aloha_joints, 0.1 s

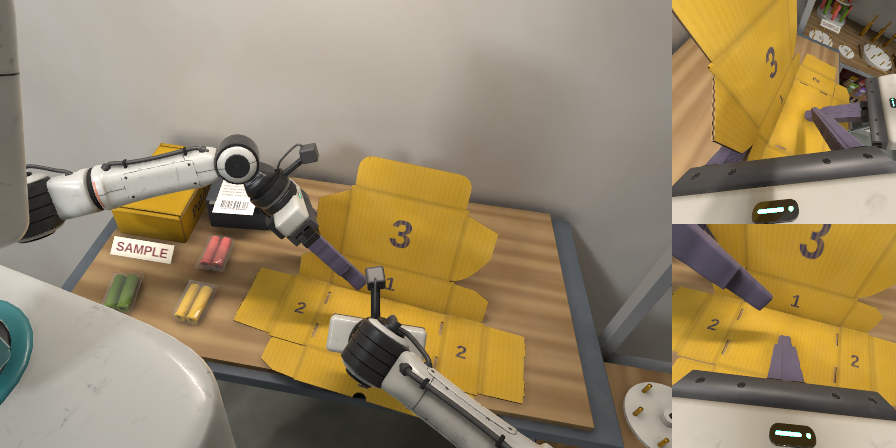R joints 46 56 -71 131 24 -72 64, 469 -183 833, 63 11 -77, 20 -98 2, 0. L joints 65 16 -68 80 83 -58 2, 531 -109 895, 11 -69 -71, -80 -49 35, 101. Torso joints 342. Base. Camera 22 -256 1517, 67 23 -71, 36 -93 4
[1.130, 0.280, -1.193, 1.393, 1.446, -1.017, 0.033, 0.79, 0.799, 0.984, -1.247, 2.279, 0.423, -1.249, 1.122, 0.00, 0.342, 0.000, 0.000, 0.000]

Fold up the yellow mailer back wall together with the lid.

[1.133, 0.308, -1.220, 1.474, 1.416, -1.025, -0.088, 0.78, 0.795, 0.980, -1.255, 2.259, 0.443, -1.233, 1.112, 0.00, 0.341, 0.000, 0.000, 0.000]
